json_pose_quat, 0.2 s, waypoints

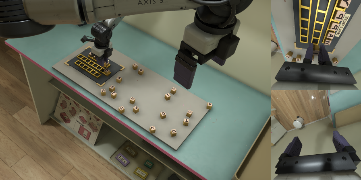R 606 6 688, 0 0 -100, 0 100 0, 94. L -60 262 87, 0 0 -100, -18 98 0, 19. Base. Camera 825 -394 1082, -47 48 -74, 67 74 6
{"right": {"position": [0.606, 0.006, 0.688], "rotation": [0.000, 0.000, -1.000, 0.000], "gripper": 0.094}, "left": {"position": [-0.060, 0.262, 0.087], "rotation": [0.000, 0.091, -0.996, 0.001], "gripper": 0.019}, "base": [0.000, 0.000, 0.000]}

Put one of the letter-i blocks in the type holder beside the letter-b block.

{"right": {"position": [0.607, 0.007, 0.689]}, "left": {"position": [-0.063, 0.260, 0.072], "rotation": [0.001, 0.086, -0.996, 0.001], "gripper": 0.000}}
